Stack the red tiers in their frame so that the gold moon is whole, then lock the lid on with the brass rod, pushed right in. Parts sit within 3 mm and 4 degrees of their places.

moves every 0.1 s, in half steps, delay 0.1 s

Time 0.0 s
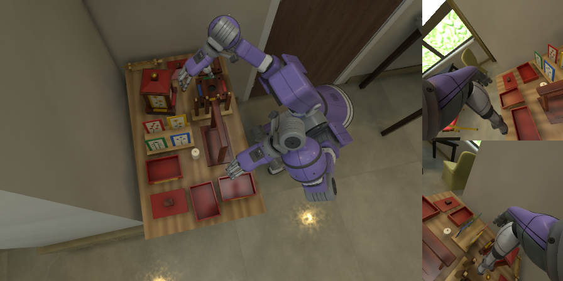C571 R496715382500600500410500457096t515488623i521606624m504606625r487607622e526724441 L536713303500600500590500543096t515512623i521394624m504394625r487393622e600720284

hold
R500502500 L500502500
Re498498504 Le502498496
Re499496508 Le505494493
Re498492510 L500500500e506492492
R498502499e499492513 Le506490490
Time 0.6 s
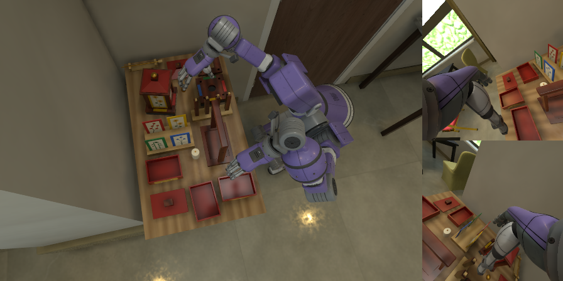C571 R496715382500600500410500457096t515488623i521606624m504606625r487607622e526723442 L537713303500600500590500543096t515512623i521394624m504394625r487393622e601719283

R498502499e498488516 Le510488487
Re499486519 L498502499e512486487
Re501484520 Le512484486
Re501484520 Le512484486
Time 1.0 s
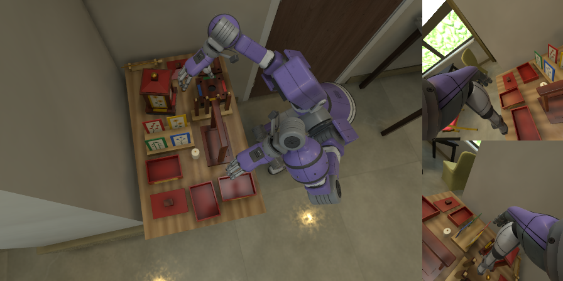C571 R496715382500600500410500457096t515488623i521606624m504606625r487607622e526720445 L536714303500600500590500543096t515512623i521394624m504394625r487393622e603716281

Re501482520 Le514480486
Re501482520 Le514482486
Re502480520 Le513480488
Re503480519 Le513480488
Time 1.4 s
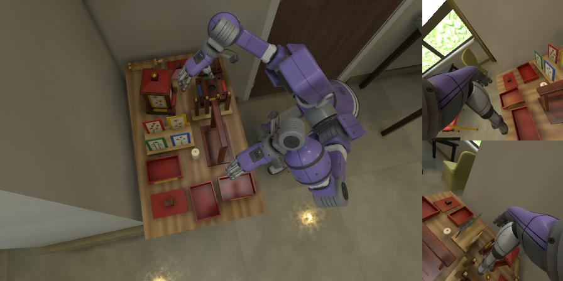C571 R496716382500600500410500457096t515488623i521606624m504606625r487607622e526716449 L536714303500600500590500543096t515512623i521394624m504394625r487393622e606712278

Re502482516 Le513480490
R500500500e503482514 L500500500e512480492
Re503484514 Le512482492
Re502486512 Le509486495
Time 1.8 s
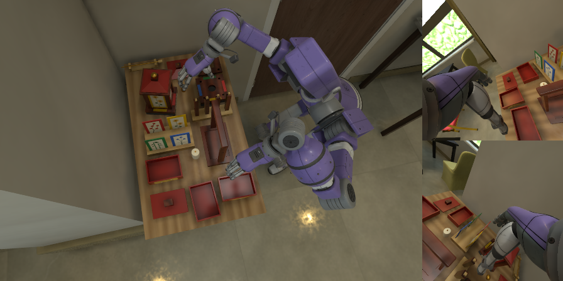C571 R496716382500600500410500457096t515488623i521606624m504606625r487607622e527712453 L536714303500600500590500543096t515512623i521394624m504394625r487393622e609708276

R500498500e503486510 L500498500e507488494
Re501490507 Le506490496
R500496500
hold
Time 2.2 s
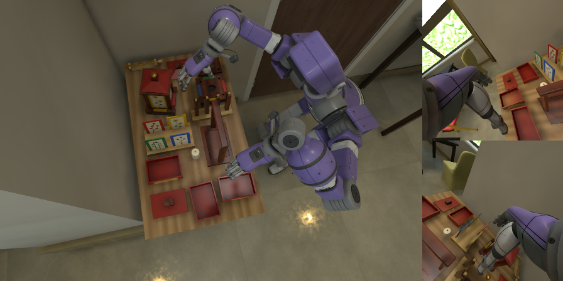C571 R496716383500600500410500457096t515488623i521606624m504606625r487607622e527710454 L536714303500600500590500543096t515512623i521394624m504394625r487393622e610706275

R500498500
hold
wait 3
Lt500503499i500496498m500498499
Lt500511495i500488494m500492495r500495498
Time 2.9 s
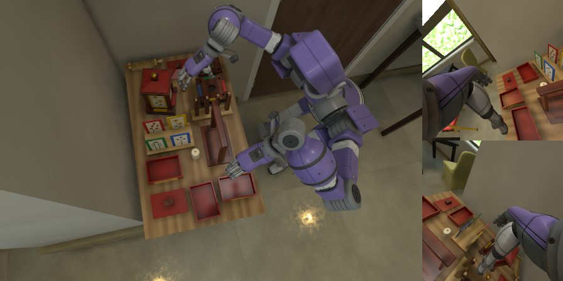C571 R496715383500600500410500457096t515488623i521606624m504606625r487607622e527710454 L536714303500600500590500543096t515512623i521394624m504393625r487393622e610706275

Lt500518489i500482489m500488492r500489494
Lt504521485i500478484m500480486r500480486
Lt500514488i500483486m500486490r500484488
Lt500508492m500490492r500491492
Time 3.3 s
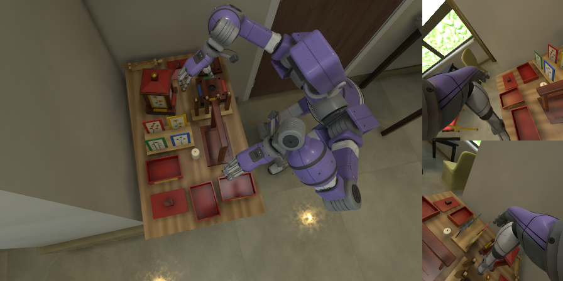C571 R496715383500600500410500457096t515488623i521606624m504606625r487607622e527710454 L536714303500600500590500543096t517534609i521374612m504375613r487376610e610706276

Lt497503497m500495495r500493494
Lt499501499m500496497
Lt499498502i500504503m500503503r500503503
L502508501500506500500t500495504i500506504m500504504r500505504
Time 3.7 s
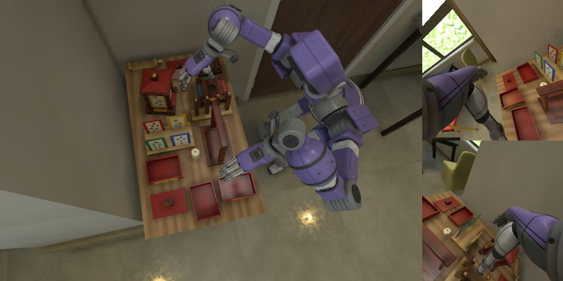C571 R496715383500600500410500457096t515488623i521606624m504606625r487607622e527710454 L536714303500600500590500543096t515536607i521371608m504371609r487370606e610706276

L503518499498514499500t500495504i500505504m500505504r500505505
L503530497497522501500t500496504i500504504m500505504r500504503
L503542497497530501500t500497503i500503503
L505550498496536500500
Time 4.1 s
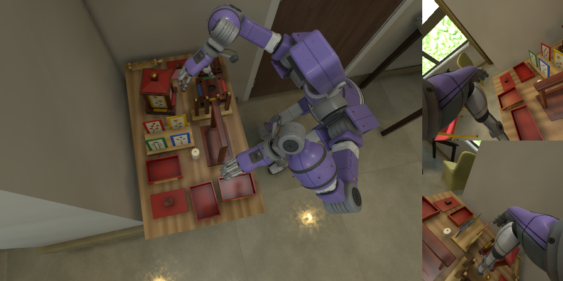C571 R496715383500600500410500457096t515488623i521606624m504606625r487607622e527710454 L537719302499600498596501529096t515530612i521377613m504377615r487377611e613711273

L505550498496536500500m500501500
L505552498497536503500t500496502i500504502m500502501e532534481
L505554498497538503500t500499501i500501500m500499500
L505552498497538503500t500497502i500503502m500501501
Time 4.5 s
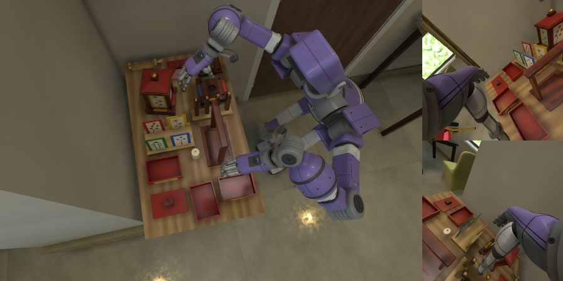C571 R496715383500600500410500457096t515488623i521606624m504606625r487607622e527710454 L538730302497600495600503502096t515527614i521380615m504379616r487377611e619719269

L503552497497538503500t500501499i500498499m500499499
R500500500 L503554497497538503500t500499500i500500501m500501500
L506554496497538503500t500501499i500498499m500499500
L506550496497538503500
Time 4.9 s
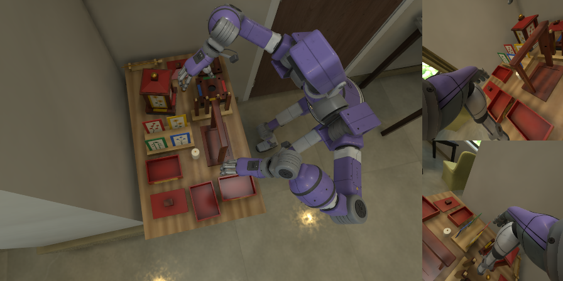C571 R496715382500600500410500457096t515488623i521606624m504606625r487607622e527710454 L539741301494600494597504475096t514526614i521379615m504379615r487378612e624726266

L505552498497538503500
L505552498498536504500
L506552496498536504500
L506552496498538504500
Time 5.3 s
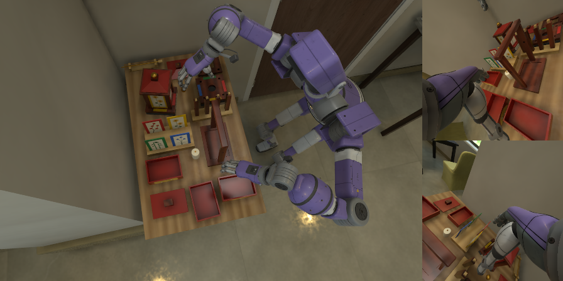C571 R496715382500600500410500457096t515488623i521606624m504606625r487607622e527710454 L540752301490599494586506450096t514527614i521379614m504378616r487378612e629733265

L504552495498538504500e509518499
L503552497498538504500e509516499
L505552498498538504500
L506554496498538504500
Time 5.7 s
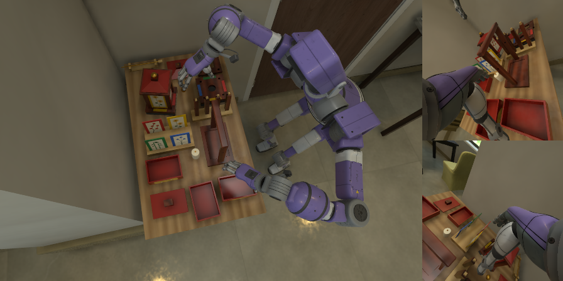C571 R496715382500600500410500457096t515488623i521606624m504606625r487607622e527710454 L541763300486599496569507428096t514527614i521379614m504378616r487378612e631737265

L504554495498538506500
L504552495500538506500
L505554498500538504500
L506556496498538504500
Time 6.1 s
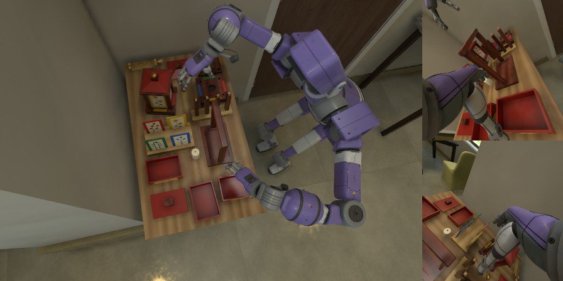C571 R496715382500600500410500457096t515488623i521606624m504606625r487607622e527710454 L542774300481598500547509412096t514527614i521379614m504378616r487378612e630742265

L506560496498538504500
L504562495500534504500
L503564497501530503500
L501556498499520502500e487516505
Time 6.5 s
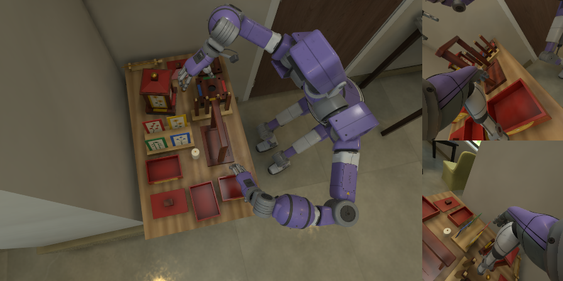C571 R496715382500600500410500457096t515488623i521606624m504606625r487607622e527710454 L543787299480598505523510403096t514527614i521379614m504378616r487378612e627748267

L500544500499510502500
L501524498500504500500
hold
L500500500500500500500
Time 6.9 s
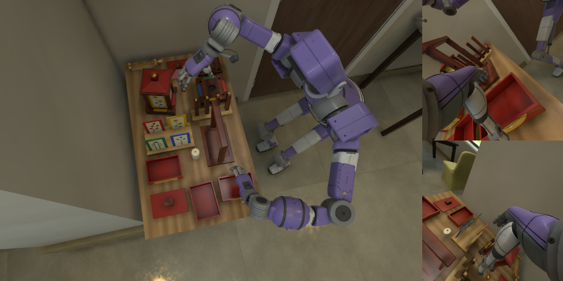C571 R496715382500600500410500457096t515488623i521606624m504606625r487607622e527710454 L543793299480598507518510402096t514527614i521379614m504378616r487378612e626750267

hold
hold
L497516501
L495534502
L497546503
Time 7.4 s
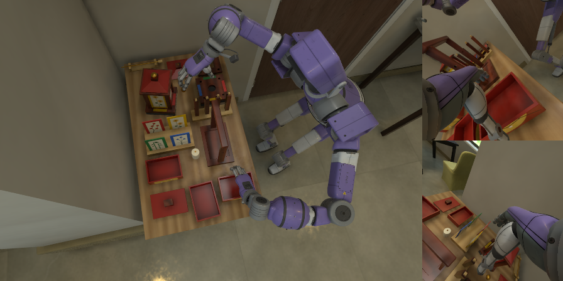C571 R496715383500600500410500457096t515488623i521606624m504606625r487607622e527710454 L542795299479598506518510402096t514527614i521379614m504378616r487378612e626751268

L497548501
L500544500
L500534500
L500520500
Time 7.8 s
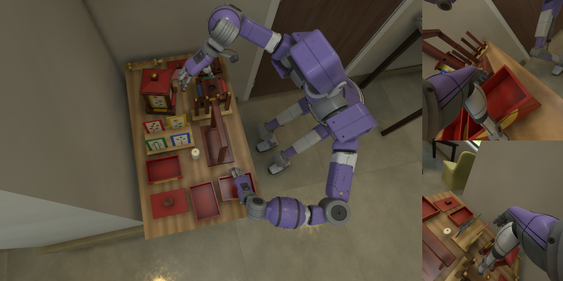C571 R496715382500600500410500457096t515488623i521606624m504606625r487607622e527710454 L542805299480598507518510402096t514527614i521379614m504378616r487378612e625755269

hold
Lt501501500
hold
Lt501500500i500503502m500504502r500503502
Li500505504m500506504r500505504
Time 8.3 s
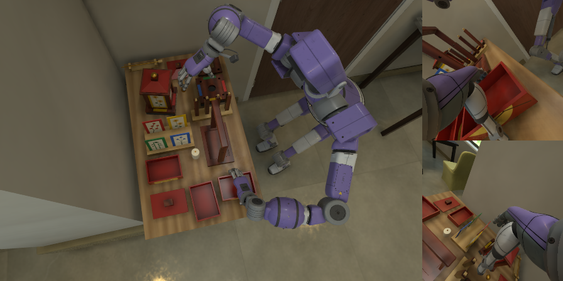C571 R496715382500600500410500457096t515488623i521606624m504606625r487607622e527710454 L542806299479598506518510402096t515528614i521379614m504378616r487378612e625755269

Li500505504
Li500501501m500505504r500505503
Li500500499m500505503r500505503
Lm500505503r500505503
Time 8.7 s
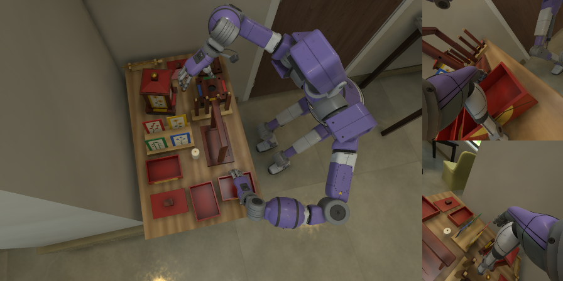C571 R496715383500600500410500457096t515488623i521606624m504606625r487607622e527710454 L542806299479598507518510402096t515527614i521381616m504385621r488384616e625755269

Lm500506503r500504503
Lm500505503r500504503
Lm500505503r500505503
Lt500495503i500502501m500501500r500502501
Lt500486506i500507503m500503499r500502501
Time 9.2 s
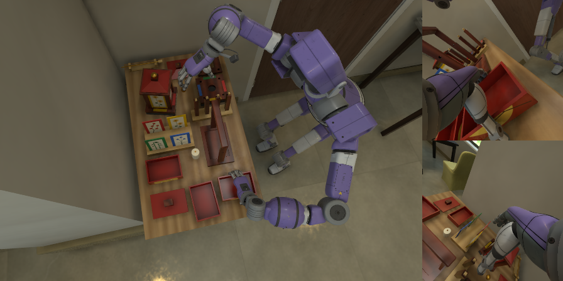C571 R496715383500600500410500457096t515488623i521606624m504606625r487607622e527710454 L542806299479598506518510402096t515527614i521381616m504390624r488389620e625755269

Lt501477509i500512505m500506500
Lt501479507i500512504m500508501r500504501
Lt502482505i500513505m500512502r500508502
L500500500500500500500t502484504m500513502r500508502
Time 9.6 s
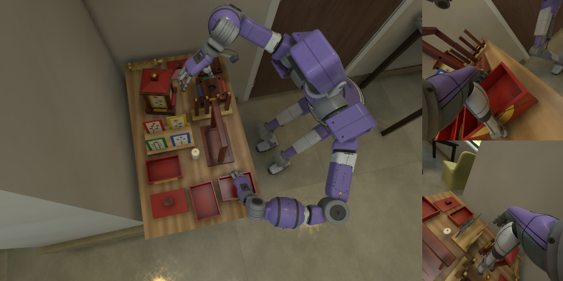C571 R496715383500600500410500457096t515488623i521606624m504606625r487607622e527710454 L542806299479598506518510402096t514516620i521386618m504391623r488390620e625755269

L500486500r500506502
L499466502i499512505m500512502
L501450503t498487503e503476493
L504448506500496500500
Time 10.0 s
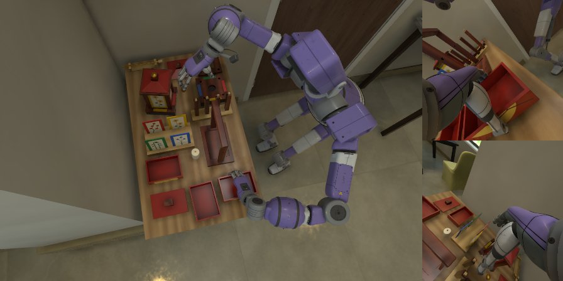C571 R496715382500600500410500457096t515488623i521606624m504606625r487607622e527710454 L542801299479598506518510402096t518513621i520386618m504392624r487392621e625753268

L509458519498490499500t496488503i500514505r501506502
L514468534496482498500
L521478550495472496500t495488503r501507502
L524484562493466495500
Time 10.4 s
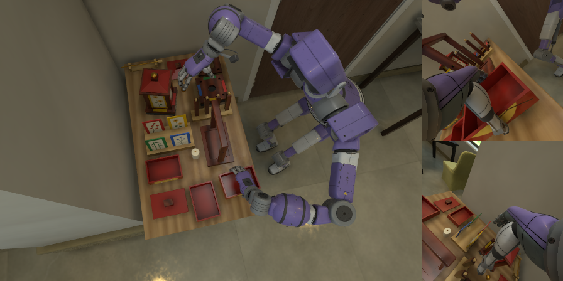C571 R496715382500600500410500457096t515488623i521606624m504606625r487607622e527710454 L544794304480598502527508404096t517513621i520386618m503392625r487391621e630749266

L525488566493464495500t495488502m501513501
L522490563493462495500
L513494557494462493500
L508496553494460493500
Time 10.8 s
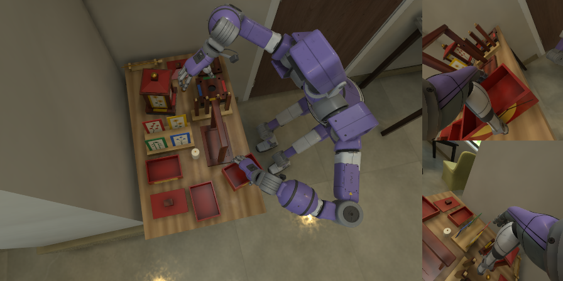C571 R496715382500600500410500457096t515488623i521606624m504606625r487607622e527710454 L549791317484598492552501414096t516513621i520386618m503392624r487391621e631747266

L504498549495462491500t494490502i501514505m502514502r501508502
L501498546493462491500
L498500542493462491500
L496500542495462491500e439502516
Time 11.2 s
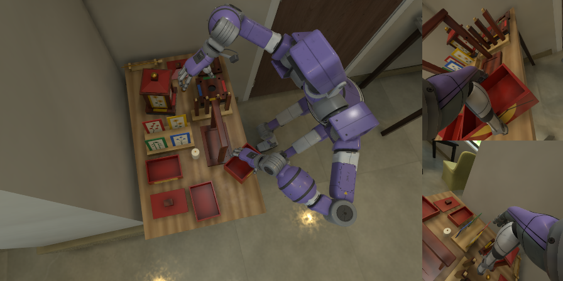C571 R496715382500600500410500457096t515488623i521606624m504606625r487607622e527710454 L549791327494598484573494432096t515514621i521387619m504392625r488391621e622748268

L496502542497462492500t496490501i499513504r500509502
L493500543497462492500
L493502543498460495500
L492504544499460497500t497491502
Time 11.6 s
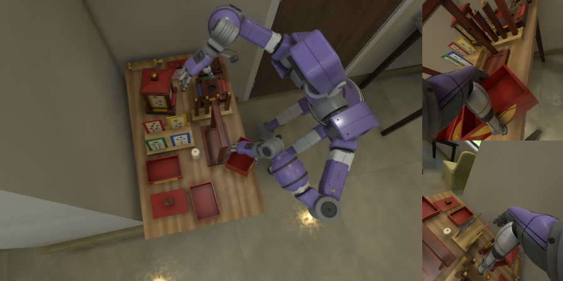C571 R496715382500600500410500457096t515488623i521606624m504606625r487607622e527710454 L549791335504598481588487454096t515513621i521387619m504392625r488391620e608750272

L494504547501460503500
L494506547500462506500
L493506549500464511500
L492506551500464515500
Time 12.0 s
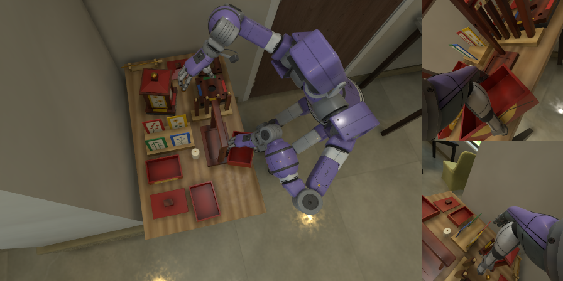C571 R496715382500600500410500457096t515488623i521606624m504606625r487607622e527710454 L547793345507598482598490481096t515514621i521388619m504392625r488391620e595754281

L490508550499466519500
L487510549498466521500e444522563
L483514541497472518500t498490502i500513505m501515502r500509503
L477516534496476516500
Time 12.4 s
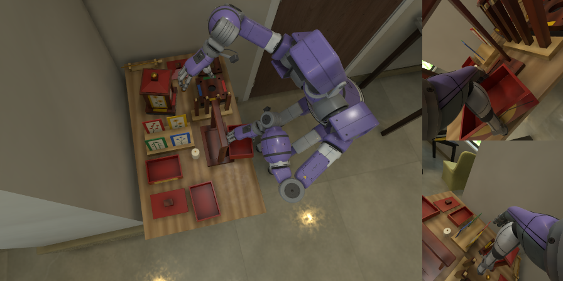C571 R496715382500600500410500457096t515488623i521606624m504606625r487607622e527710454 L544794355498598482600503506096t515514621i521388619m504392625r488391620e584759293

L475516520496484509500
L474516511498490506500i500514504r500511503
L484510502498496504500
L493504501
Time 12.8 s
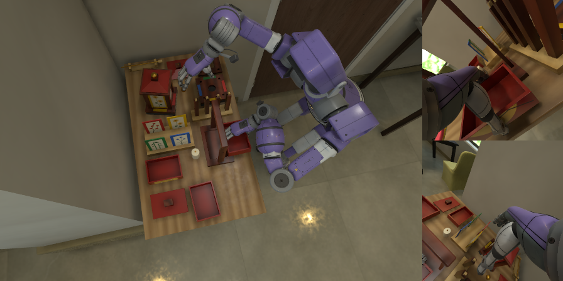C571 R496715382500600500410500457096t515488623i521606624m504606625r487607622e527710454 L539798358494598479598510517096t516514621i521388619m504393626r487392621e581762299

hold
hold
hold
L499498497504502502500
L495498496509504504500
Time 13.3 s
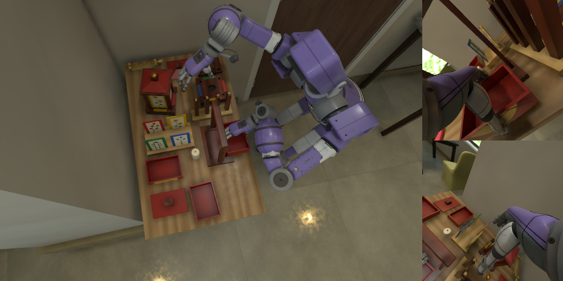C571 R496715382500600500410500457096t515488623i521606624m504606625r487607622e527710454 L538798359493598479598510517096t517514621i521388619m503393626r487392621e581762298

L490498494513506505500
L484500491513506505500t495489502m502514501r501510503
L475500492509504504500
L466502493e503492493
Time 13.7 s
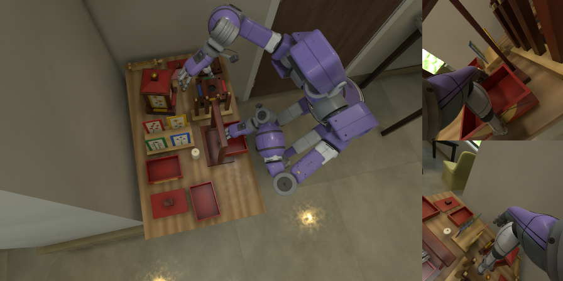C571 R496715382500600500410500457096t515488623i521606624m504606625r487607622e527710454 L536798357489599488598513514096t516514621i521388619m504393626r487392621e585762294

L456502492e494488498
L449502492e492490503
L447502491e492492503
L450502490
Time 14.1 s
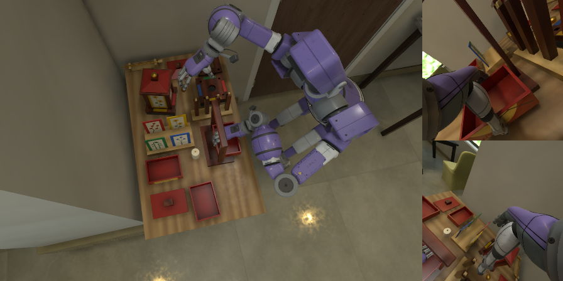C571 R496715382500600500410500457096t515488623i521606624m504606625r487607622e527710454 L526799356489599489598512513096t516514621i521388619m504393626r488392621e584760294

L460502492
L470500494
L484500498
L494498500
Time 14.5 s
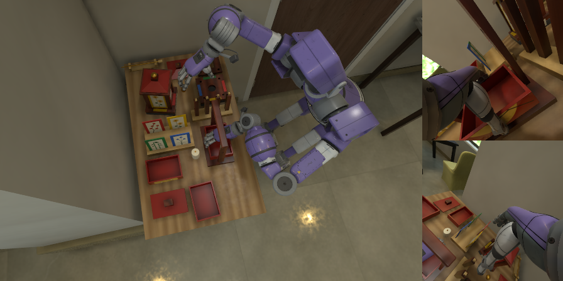C571 R496715382500600500410500457096t515488623i521606624m504606625r487607622e527710454 L518799354489599489598512514096t516514621i521388619m504393626r488392621e582760295

hold
hold
hold
L500504500501498503500
L500506500
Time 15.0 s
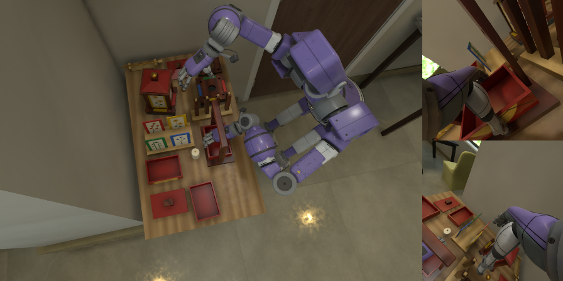C571 R496715382500600500410500457096t515488623i521606624m504606625r487607622e527710454 L518799354488599489598513514096t516514621i521388619m504393626r488392621e583760295

L502508501
L500508500
L500510500
L500510500
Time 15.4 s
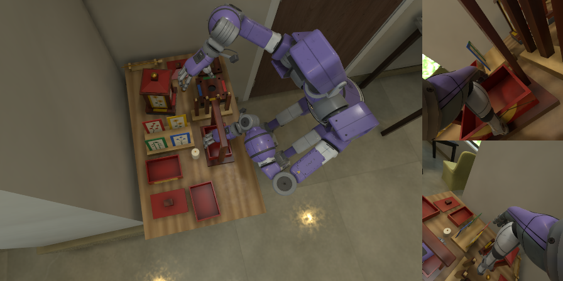C571 R496715382500600500410500457096t515488623i521606624m504606625r487607622e527710454 L518801354488599489598514514096t516514621i521389619m504393626r488392621e583761295

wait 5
Lt498494502i500506503m501507501r500505501
Lt500501500i500500501m500500501r500500501
Lt500501499i500499499m500499499r500499500
Lt500501499i500500499m500499499r500499499
Lt499501498i500500498m500499498r500499499
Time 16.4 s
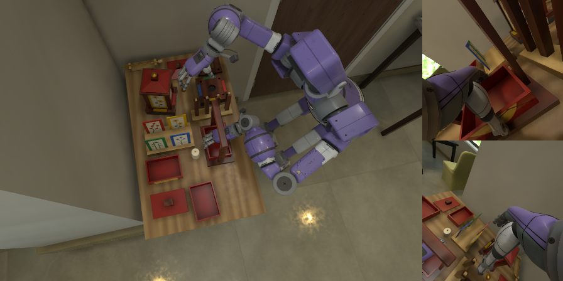C571 R496715383500600500410500457096t515488623i521606624m504606625r487607622e527710454 L518802354488599489598514514096t517516620i521386618m504390625r487389621e583761295

Lt499502498i500498498m500498498r500498498
L500502500t504510495i500489492m500490492r500492494
Lt499512494i500488493m500489492r500488491
Lt501509495i500492495m500490493r500490493
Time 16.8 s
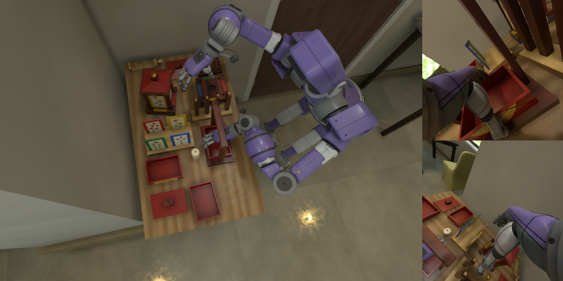C571 R496715382500600500410500457096t515488623i521606624m504606625r487607622e527710454 L518802354488599489598514514096t518522617i521380613m504385620r487384617e583762295

Lt497503497i500499500r500495496
L500490500i500502503
L503474499i500503504
L506466500t501501500i500503503
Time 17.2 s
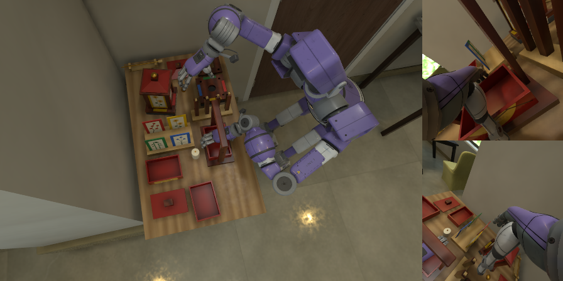C571 R496715382500600500410500457096t515488623i521606624m504606625r487607622e527710454 L518801354488599489598514514096t514527614i521376612m504378615r487377611e583761295

L514472502e496482494
L530482506
L550488510
L568492513
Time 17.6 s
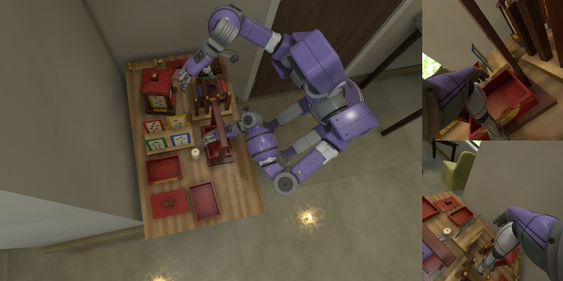C571 R496715382500600500410500457096t515488623i521606624m504606625r487607622e527710454 L522796355488599489598514514096t515528614i521378614m504377615r487377611e583759294

L582492516e509508495
L581490514e506506496
L570488509e503504497
L555486499501504492500e508500492
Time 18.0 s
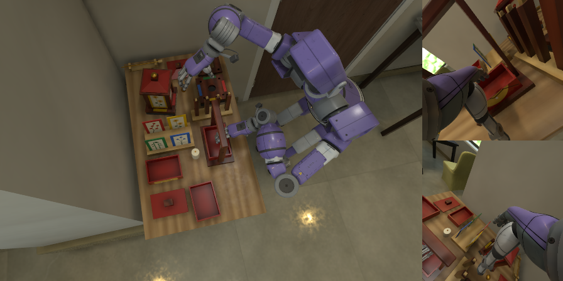C571 R496715382500600500410500457096t515488623i521606624m504606625r487607622e527710454 L539793358487599489598514514096t515528614i521378614m504378615r487377611e585760293

L539482484500508485500e513486479
L528480468498512478500e521474465
L521476455499514471500
L515472441500518470500
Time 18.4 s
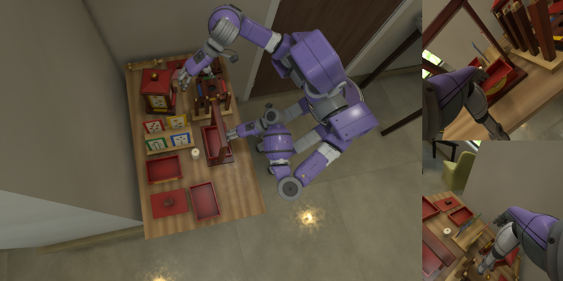C571 R496715383500600500410500457096t515488623i521606624m504606625r487607622e527710454 L547790354498599490600503508096t515528614i521378614m504378615r487377611e589756287

L515468433499522471500
L516462420499526476500
L521460413500530485500
L523458403500532494500
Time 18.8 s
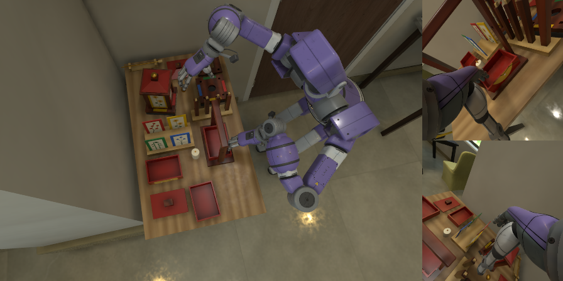C571 R496715383500600500410500457096t515488623i521606624m504606625r487607622e527710454 L551783339515598488598484492096t515528614i521378614m504377615r487377611e603749275

L526458400504534502500
L525460402506534507500
L524462410507530509500e623470469
L520468424505526509500
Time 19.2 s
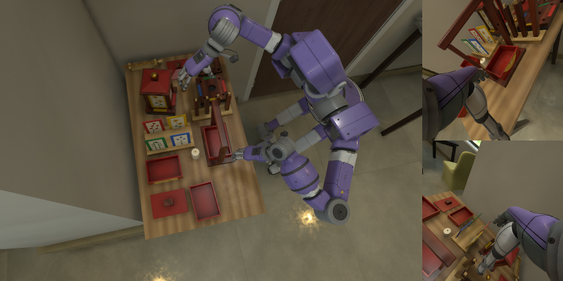C571 R496715382500600500410500457096t515488623i521606624m504606625r487607622e527710454 L556774319510599488594487468096t515528614i521378614m504377615r487377611e629743266

L513478447506518507500
L507488468502510505500
L503496486501504503500
hold
